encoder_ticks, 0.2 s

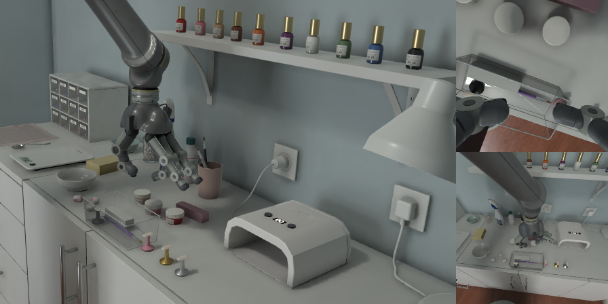R joints 46 45 -34 105 22 46 4, 216 -515 131, -4 -1 -100, -41 -91 3, 44, tips 0 -36 159, 30 122 159, 0 31 160, -30 125 157. Torso joints 849. Camera -898 -767 543, 96 5 -29, 8 -100 6
2567,2565,1665,3242,2295,2576,2095,44,0,-36,159,30,122,159,0,31,160,-30,125,157,849

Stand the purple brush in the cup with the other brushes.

2578,2530,1673,3302,2299,2536,2054,43,0,-37,160,30,123,158,0,30,160,-30,122,159,849
